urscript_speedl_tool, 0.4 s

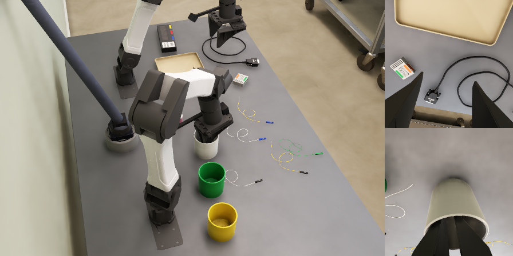R 38 931 841, 17 98 11, -52 0 85, 13. L 83 853 1282, 3 100 -1, -28 2 96, 75. Camera 977, 0 72 70, 100 0 0

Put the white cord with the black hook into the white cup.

speedl(in_tool([0.010, -0.006, -0.006, 0.03, 0.05, 0.00]), a=5) # right
rq_move(211) # right
speedl(in_tool([0.000, 0.000, 0.000, 0.00, 0.00, 0.00]), a=5) # left
rq_move(0) # left
